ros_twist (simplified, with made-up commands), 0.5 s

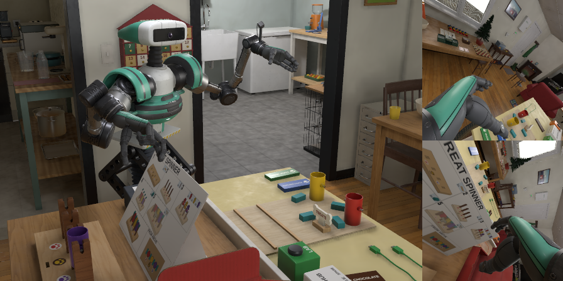R 462 -662 1123, 45 -38 -81, 63 77 -1, 82, tips 15 -2 124, 24 95 126, 6 95 125, -10 41 66, -22 39 59. L 481 314 1228, 55 -75 -37, -77 -63 13, 96, tips 15 12 123, 21 -106 124, 4 -106 125, -13 -107 122, -28 -104 102. Base. Camera 1230 -1641 1592, -47 82 -32, 87 49 -1

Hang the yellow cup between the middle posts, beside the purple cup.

right_twist: {linear: {x: -0.009, y: -0.014, z: -0.004}, angular: {x: 0.01, y: 0.00, z: 0.00}}
right_gripper: {position: 0.081}
right_thumb: {thumb_x: 0.000, thumb_y: 0.000, thumb_z: 0.000}
right_index: {index_x: 0.000, index_y: 0.000, index_z: 0.000}
right_middle: {middle_x: 0.000, middle_y: 0.000, middle_z: 0.000}
right_ring: {ring_x: 0.000, ring_y: 0.000, ring_z: 0.000}
right_little: {little_x: 0.000, little_y: 0.000, little_z: 0.000}
left_twist: {linear: {x: -0.010, y: -0.013, z: 0.008}, angular: {x: 0.01, y: -0.01, z: 0.00}}
left_gripper: {position: 0.096}
left_thumb: {thumb_x: 0.000, thumb_y: 0.000, thumb_z: 0.000}
left_index: {index_x: 0.000, index_y: 0.000, index_z: 0.000}
left_middle: {middle_x: 0.000, middle_y: 0.000, middle_z: 0.000}
left_ring: {ring_x: 0.000, ring_y: 0.000, ring_z: 0.000}
left_little: {little_x: 0.000, little_y: 0.000, little_z: 0.000}
cmd_vel: {linear: {x: 0.176, y: 0.222}, angular: {z: -0.077}}
